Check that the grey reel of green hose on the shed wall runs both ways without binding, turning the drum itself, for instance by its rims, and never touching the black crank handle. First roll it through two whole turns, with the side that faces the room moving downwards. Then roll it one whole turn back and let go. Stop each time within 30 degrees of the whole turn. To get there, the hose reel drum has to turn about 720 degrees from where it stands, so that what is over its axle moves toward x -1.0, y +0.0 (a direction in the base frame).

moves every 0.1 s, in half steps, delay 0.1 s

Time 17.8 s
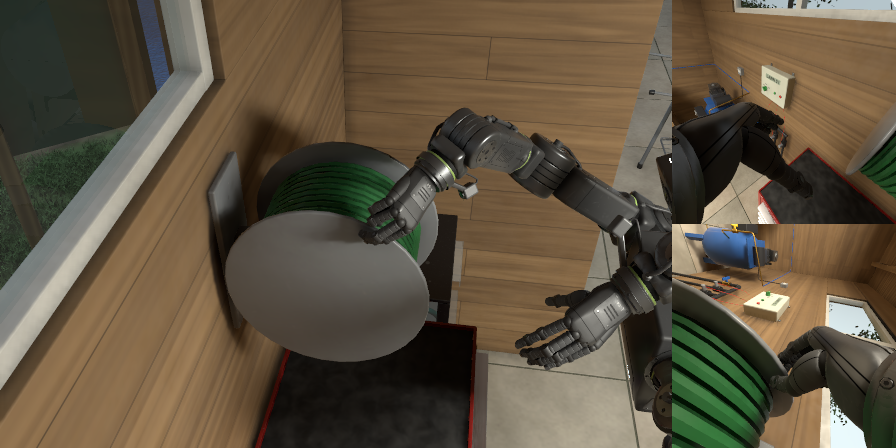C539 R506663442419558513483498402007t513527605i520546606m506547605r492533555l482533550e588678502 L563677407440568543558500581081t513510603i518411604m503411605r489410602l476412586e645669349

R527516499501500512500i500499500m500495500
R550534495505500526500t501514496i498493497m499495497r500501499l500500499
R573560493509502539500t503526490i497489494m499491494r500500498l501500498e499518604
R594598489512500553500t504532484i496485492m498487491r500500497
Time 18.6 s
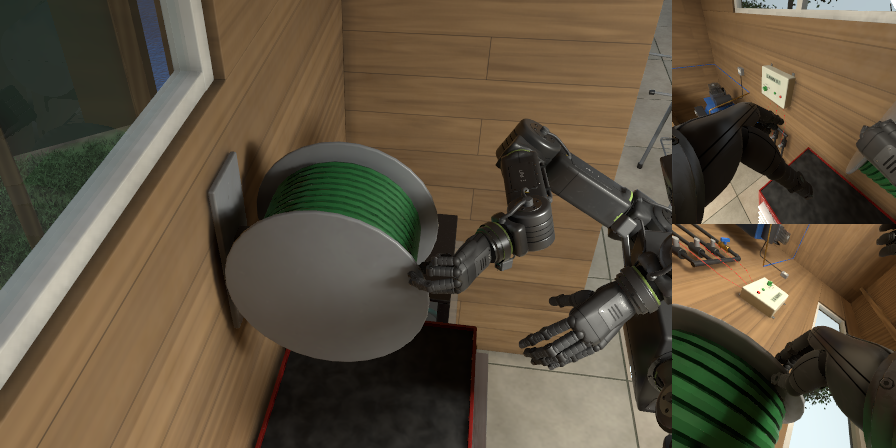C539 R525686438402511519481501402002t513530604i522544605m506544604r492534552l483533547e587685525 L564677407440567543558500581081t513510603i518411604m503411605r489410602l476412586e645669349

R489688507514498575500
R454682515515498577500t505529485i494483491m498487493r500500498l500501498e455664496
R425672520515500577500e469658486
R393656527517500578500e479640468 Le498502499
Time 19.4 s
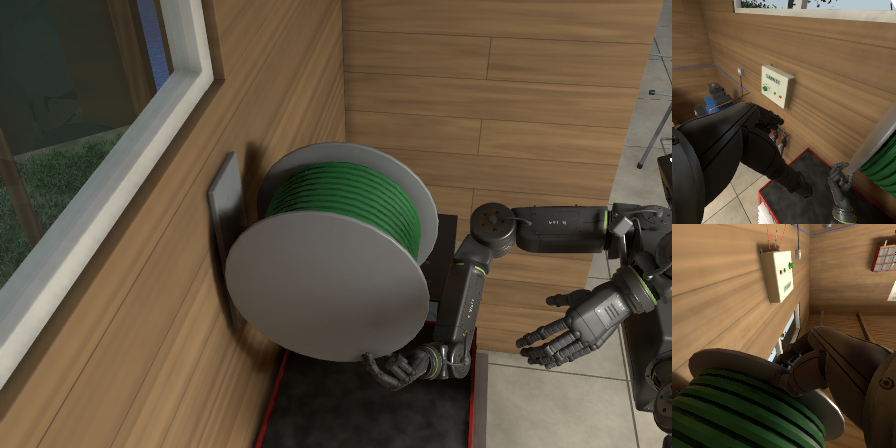C539 R503735443430430512482501402004t512529604i520545606m507545605r492533549l482534544e575731520 L563677407440568543558500581081t513510603i518411604m503411605r489410602l476412586e645669349

R452520515509502525500t500499499i500502499m499501499e502546456
R488506508504502507500t500498499i500502499m500502499
R519494501500502492500t501495500i500508500m500506500r500500501l500499501
R554480492496502476500i500509500m500508501r500500503l500500502
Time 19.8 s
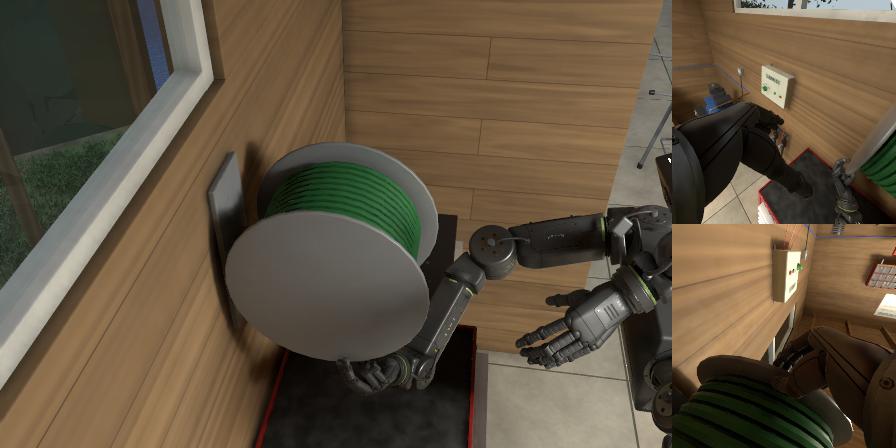C539 R496739444440421509482503402009t511527603i520548605m506548604r492533550l482533545e575739512 L563677407440568543558500581081t513510603i518411604m503411605r489410602l476412586e645669349

R583462486491502461500t501498501i500506500m500506501l500500503
R615432479487500445500r499500503e511456578
R632400476484498434500r499500503l500500503e508426566
R630368475484498428500r500500502l500500501e503398543
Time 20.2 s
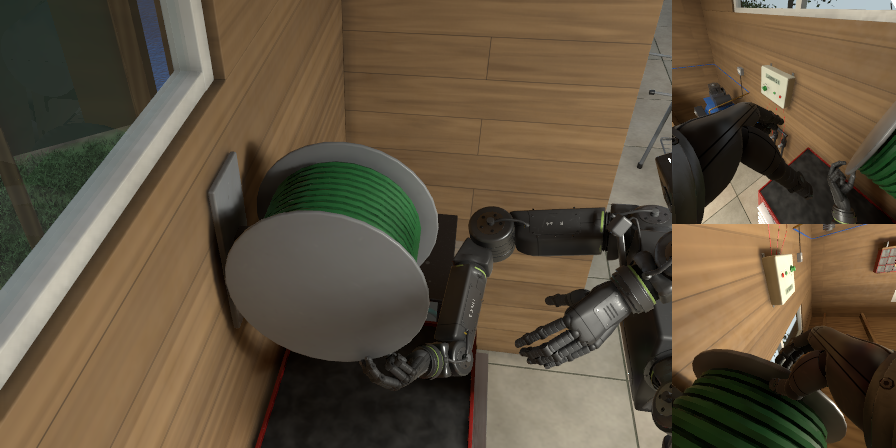C539 R509732442422438514481502402019t512523604i520555605m506555605r492533553l482533548e576736523 L563677408440568543558500581081t513510603i518411604m503411605r489410602l476412586e645669348

R614348477485498423500l500500501e505368519
R584332481487498423500l500500501e515334502
R553324490487498421500e530322496
R518318497485498421500e542330488
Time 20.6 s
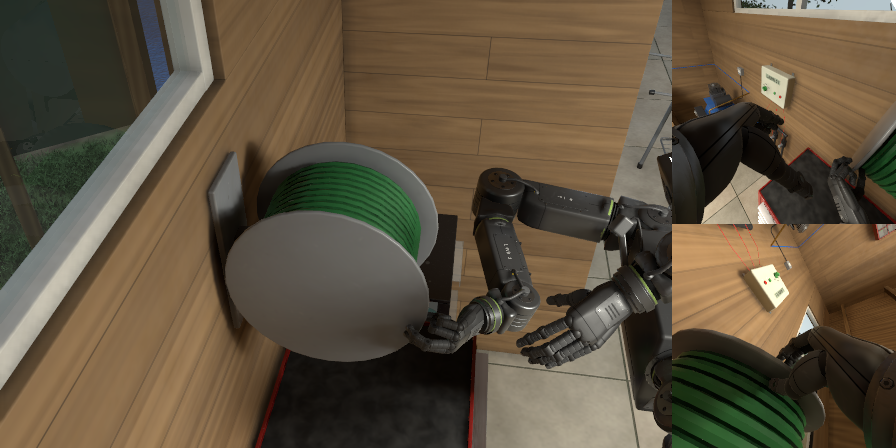C539 R525708439404479518482501402019t512524605i520555605m506555605r492533555l482533550e577715528 L563677407440567543558500581081t513510603i518411604m503411605r489410602l476412586e645669348

R488316503482498420500e548354477
R456322512482498420500e539384454
R432336516481498424500t500504500i500497500m499497500
R418366518482498432500t500505500i500495500m499495500
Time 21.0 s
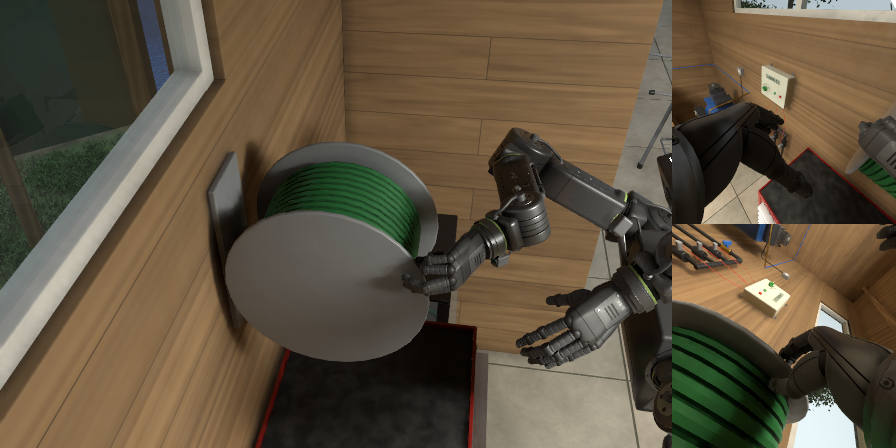C539 R521679440405526518481501402019t512524605i520555605m506555605r492533555l482533550e584689524 L563677408440568543558500581081t513510603i518411604m503411605r489410602l476412586e645669349

R418404518485498446500t500505500i500495500m500495500e511456389
R433442514490498461500t500505500i500495500m500495500e512468399
R456468512493498475500t500505500i500495500m500495500e511478420
R477486508t500500499i500494500m500495500
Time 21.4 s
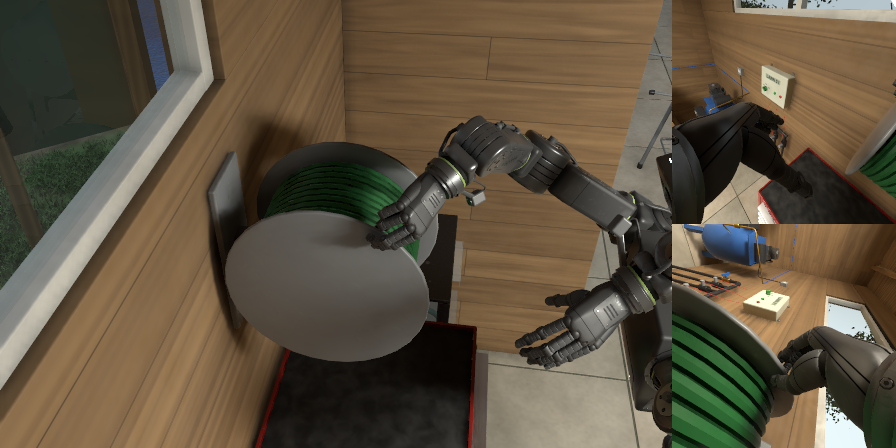C539 R508664442418555514483499402008t513528605i520549606m505549605r492533555l482533550e587679507 L563677407440568543558500581081t513510603i518411604m503411605r489410602l476412586e645669349

R491496506t500500499i500494500m500495500
Rt500505499i500497500m500499500
Rt501518495i498494497m500495497r500501499l501500499
Rt503530487i497490494m499490493r500500498l501500498
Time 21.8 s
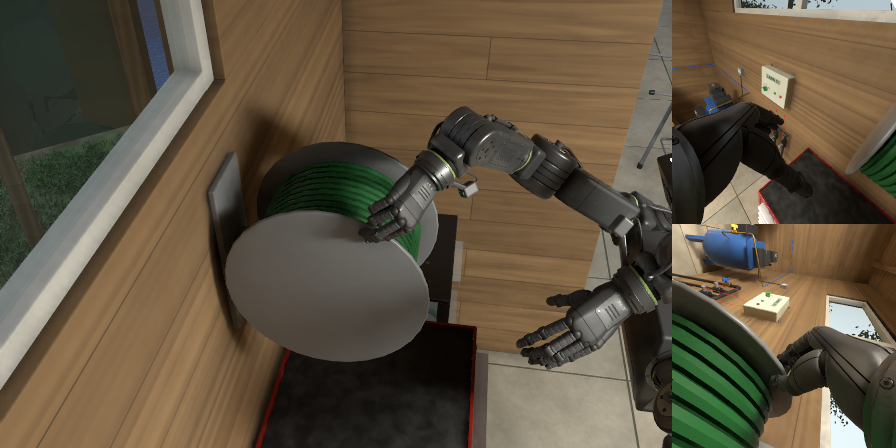C539 R506663442420558513483498401005t513528605i521545606m505545606r492533555l482533550e588678501 L563677407440567543558500581081t513510603i518411604m503411605r489410602l476412586e645669349

Rt504534482i496486492m499486491r500500497
R507502502499500504500t504532483i496485492l500500498
R518508497500500508500i496484492m499485491r500500498l500500498
R540524493503502520500r500500498l500500498e504498569
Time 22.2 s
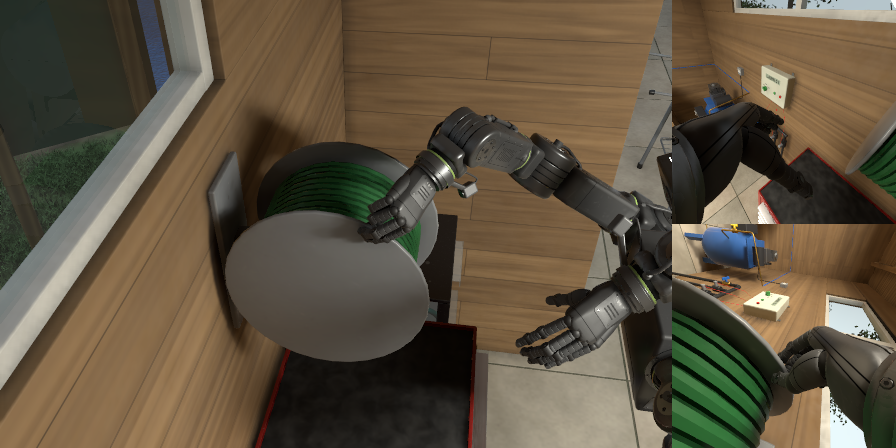C539 R506663442419557513483498402002t513531604i521546605m504546605r492533552l482533547e588678502 L563677407440568543558500581081t513510603i518411604m503411605r489410602l476412586e645669349

R563544489506502531500r500500498l500500498
R585580485510500545500
R599618483514500558500r500500498l500501498
R593654485516498568500
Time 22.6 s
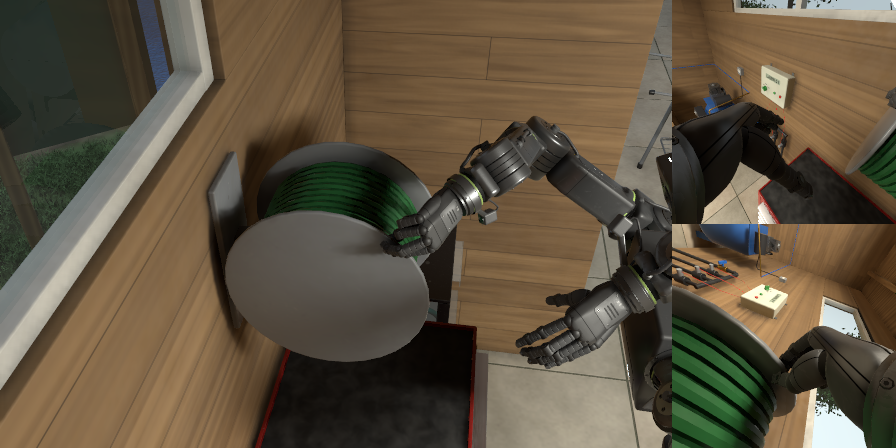C539 R516670440409538517481499402002t512531604i517546605m506546605r492533550l482533545e589678516 L563677407440567543558500581081t513510603i518411604m503411605r489410602l476412586e645669348

R572678489517496572500
R538688496516496574500r499501499l500501499
R504690501514496575500
R469684508512498575500
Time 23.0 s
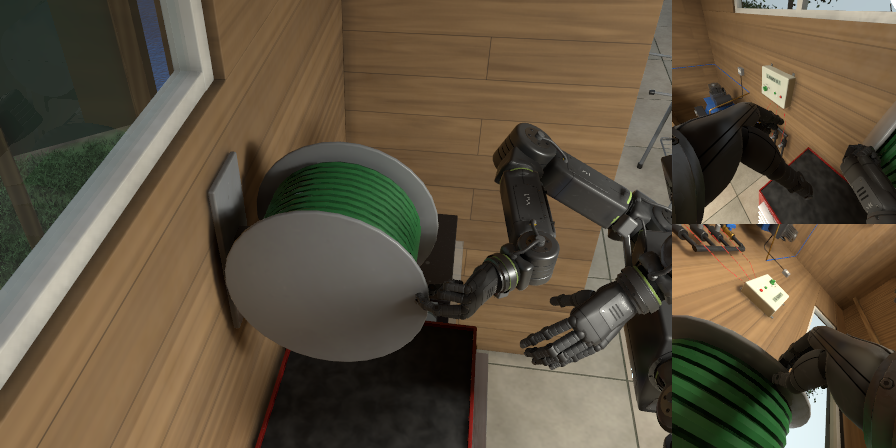C539 R527698438402494518482502402002t511531604i517546605m506546604r492534548l482535544e586688527 L564677407440567543558500581081t513510603i518411604m503411605r489410602l476412586e645669349

R438676515513498577500e451694497
R406662521515500579500r500501499l500500499e470692488 Le499498498
R377648529518502580500e482662465
R367620530518502574500
